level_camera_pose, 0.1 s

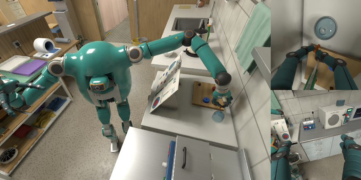R -492 405 390, 83 37 -41, -47 6 -88, 126, tips 0 -75 146, 12 74 147, -12 74 147. L 489 703 551, 31 95 4, -94 30 18, 12, tips 0 7 144, 12 -12 149, -12 -32 147. Base. Camera 777, -5 70 72, 100 7 0
R377601347583537459453506412126t500500500i500500500m500500500 L622676388531595504406530518012t500500500i500500500m500500500 B500500500

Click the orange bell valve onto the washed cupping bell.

L614673392529595513405527516000t500496498i500506498
